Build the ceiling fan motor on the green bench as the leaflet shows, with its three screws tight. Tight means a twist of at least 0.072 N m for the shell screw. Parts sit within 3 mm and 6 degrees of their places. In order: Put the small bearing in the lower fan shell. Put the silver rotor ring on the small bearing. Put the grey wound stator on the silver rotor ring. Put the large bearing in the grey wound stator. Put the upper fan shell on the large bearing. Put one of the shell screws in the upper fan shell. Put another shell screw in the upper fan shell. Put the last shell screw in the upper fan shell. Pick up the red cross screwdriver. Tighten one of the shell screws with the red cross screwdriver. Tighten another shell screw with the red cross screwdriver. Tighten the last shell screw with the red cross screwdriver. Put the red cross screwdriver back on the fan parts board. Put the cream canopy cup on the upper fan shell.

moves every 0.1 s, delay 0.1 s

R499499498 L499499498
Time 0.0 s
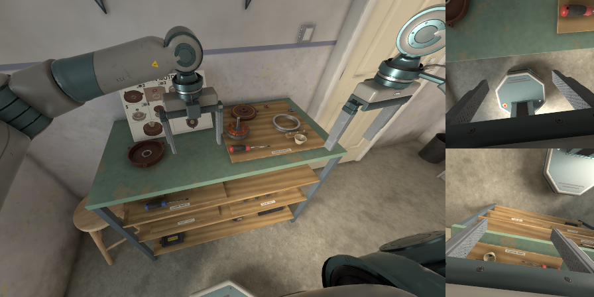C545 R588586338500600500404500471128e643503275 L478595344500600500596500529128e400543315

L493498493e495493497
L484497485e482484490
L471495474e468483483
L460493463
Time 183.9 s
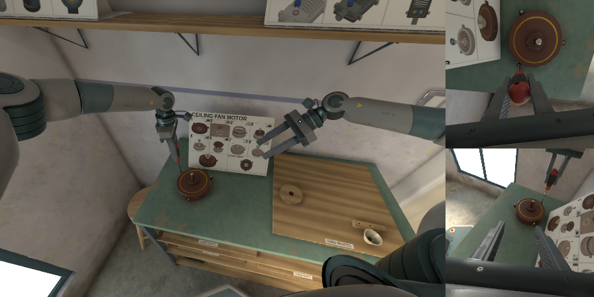C545 R533614359422562491488500599060e645559306 L446641380500600499505499400033e401542315

hold
hold
L499504498500523499500
L499504498500546499500
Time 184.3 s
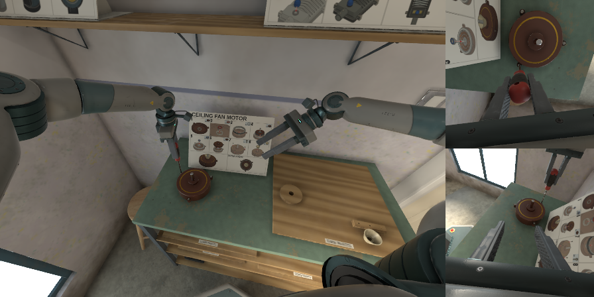C545 R533614359422562491488500599060e644559306 L446641380500600499506499400033e401542315

L498504498500564499500
L498503498500571499500
L498503498500572499500
L498503498500573499500
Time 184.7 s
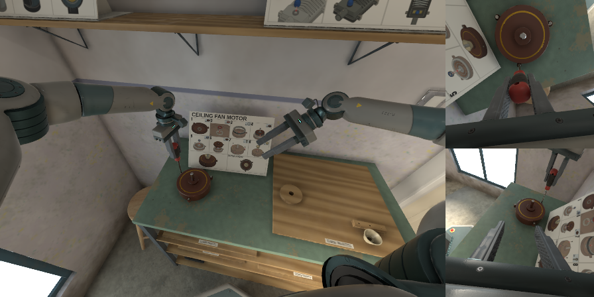C545 R533614359422562491488500599060e644559306 L446641380499600499451499413033e399545315

L498503498500573499500e498510500
L498504498500573499500
L498504499500573500500
L499504499500573500500
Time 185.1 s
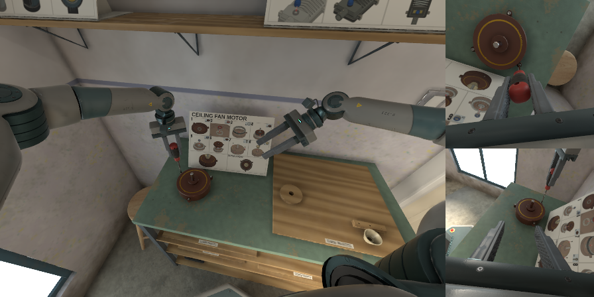C545 R533614359422562491488500599060e645559306 L446641380500600499403500476033e398547314

L499504499500573500500
L498504499500573499500
L498504500500573499500
L499504500500573499500
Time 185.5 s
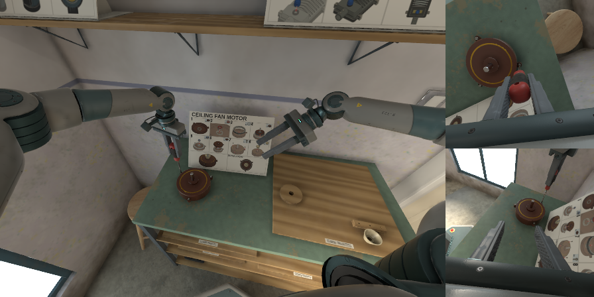C545 R533614359422562491488500599060e644559306 L445641380499600500416499554033e397550314

L499504500500573499500
L500504499500573499500e501509501
L500504499500573499500
L500504499500573500500
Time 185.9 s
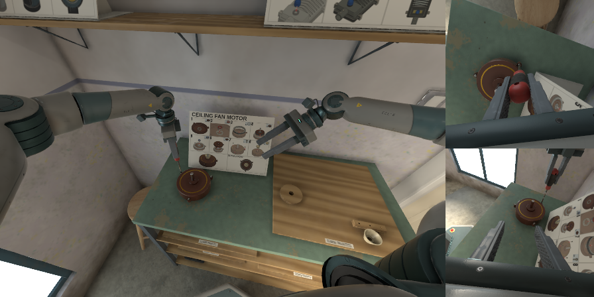C545 R533614359422562491488500599060e645559306 L445641380500600500482500598033e396552314

L500504499500573500500
L500504499500573499500
L500504499500573499500
L500504498500573499500
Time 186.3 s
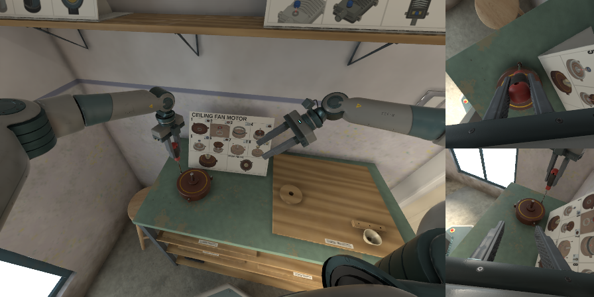C545 R533614359422562491488500599060e644559306 L446642381500600500567500574033e396555314

L500504498500573499500
L500503498500570500500
L500500498500551500500
L500497498500525500500
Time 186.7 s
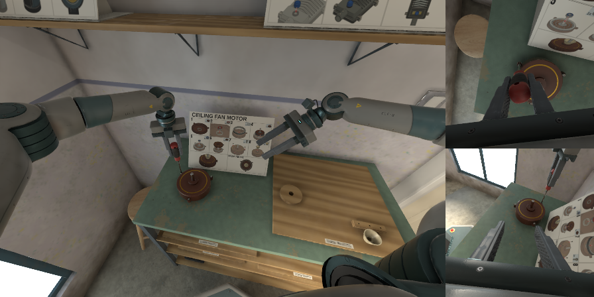C545 R533614359422562491488500599060e645559306 L446642381500600499599500513033e396556314

Re499500503 L499496499500489500500e502496501
L499496499501460500500e503493501
L499496499501440500500
L499496498501432500500
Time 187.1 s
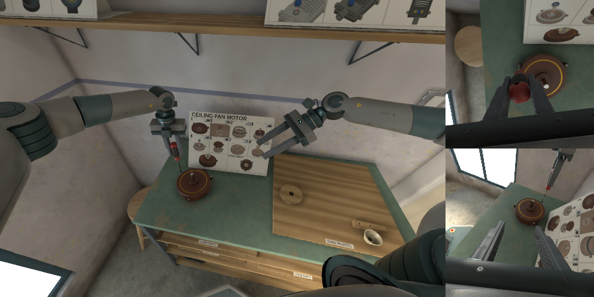C545 R533614359422562490488500599060e645559305 L446641380500600499600500509033e396555313

L499498498500429500500
L498499498500428500500
L498499499500428500500
L498499499501428500500
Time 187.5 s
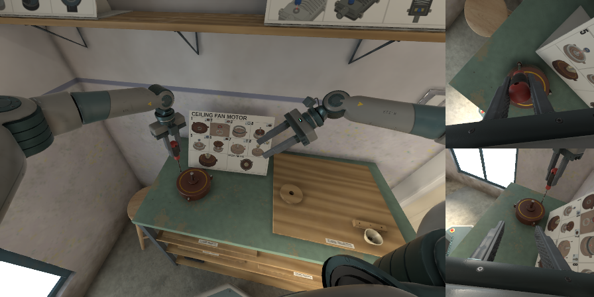C545 R533613359422562491488500599060e645558305 L446640380500600500564500576033e396552314

L498498498501428500500
L498499497501428500500e503493501
L499499497500428500500
L499499497500429500500
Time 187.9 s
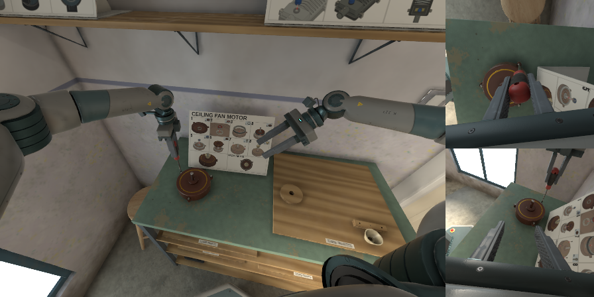C545 R533613359422562491488500599060e645558305 L445640380500600500488500599033e396551313

L500499497500429500500
L499498497500429500500
L499498497500428500500
L500498497501428500500
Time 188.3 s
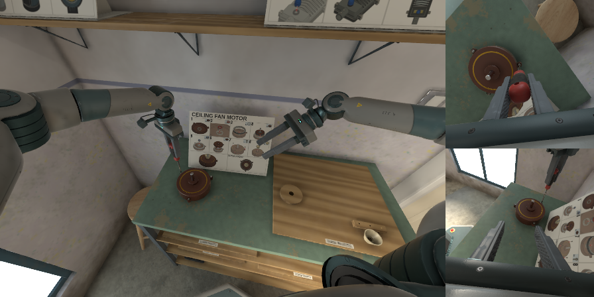C545 R533614359422562491488500599060e645559305 L445640380500600499420500560033e397549314

L500499498501428500500e507493503
L500499498500428500500
L500499498500428500500
L500498498500428500500
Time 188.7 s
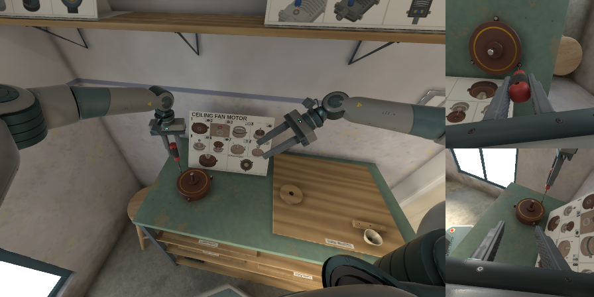C545 R533614359422562491488500599060e645559305 L446640379500600500401500483033e397546314

L501499498500428500500
L500499498500429501500
L501499499500429500500
L500499499500432500500e511492504
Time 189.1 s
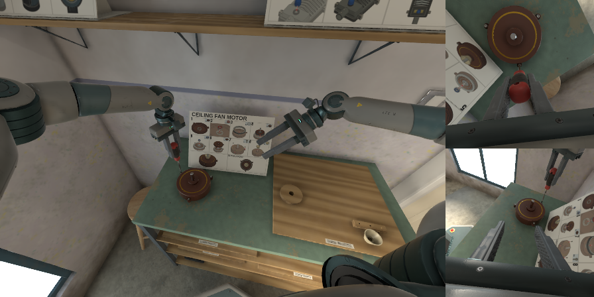C545 R533614359422562491488500599060e645559305 L446640379500600499445500417033e399544314

L500502499500451500500
L500505499500472500500
L499505498
hold
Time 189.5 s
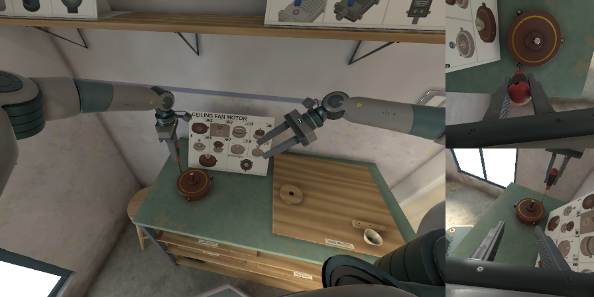C545 R533614359422562491488500599060e645559305 L446641380500600499504499400033e401541315

hold
hold
L499504498500523500500
L499504498500546500500
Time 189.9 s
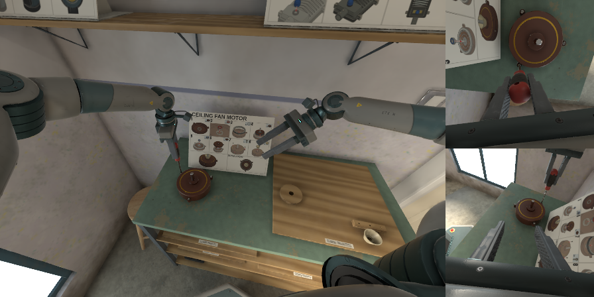C545 R533614359422562491488500599060e644559306 L446641380500600500506500400033e401541315

L499504498500564500500
L498504498500571499500
L498504498500572499500
L498504498500573499500
